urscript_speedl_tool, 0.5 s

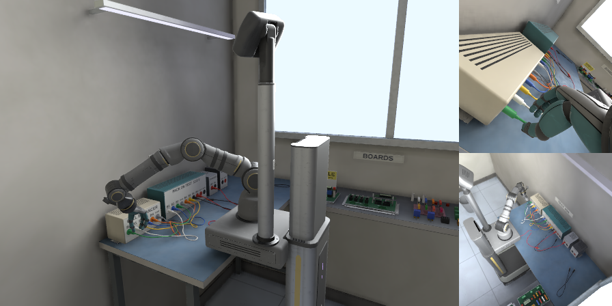R -384 551 1100, -11 99 1, 60 6 79, 21, tips 13 22 104, 18 56 105, 3 56 105. Base. Camera 625, 0 22 98, 100 2 0

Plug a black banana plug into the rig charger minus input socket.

speedl(in_tool([-0.037, 0.002, -0.014, 0.03, 0.01, -0.13]), a=5)
rq_move(189)
set_thumb([0.000, 0.000, 0.000])
set_index([0.000, 0.000, 0.000])
set_middle([0.000, 0.000, 0.000])
set_base([0.000, 0.000, 0.000])
